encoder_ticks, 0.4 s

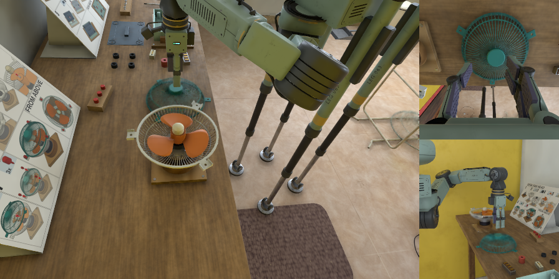R joints -49 108 71 126 -116 -95 123, 562 -115 116, 0 1 -100, -40 -92 -1, 62. Torso joints 579. Base. Camera 844 437 575, -40 -50 -77, -84 53 10
1496,3276,2852,3478,732,968,3442,62,579,0,0,2048

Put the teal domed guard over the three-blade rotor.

1521,3268,2866,3492,744,985,3439,62,578,0,0,2048
